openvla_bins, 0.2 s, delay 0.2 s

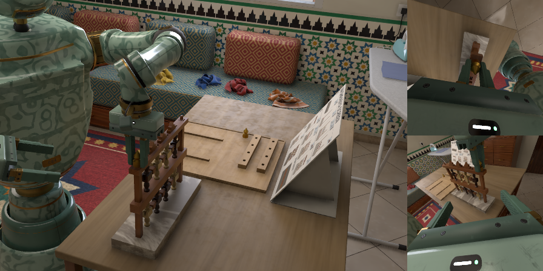R -330 58 906, 84 15 51, 40 44 -80, 110. L -150 56 958, -5 89 46, -94 -19 27, 20. Base. Camera 752, 6 -89 -46

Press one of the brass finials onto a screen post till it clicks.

128 128 128 128 128 128 255 128 126 127 128 128 128 83 128 128 128
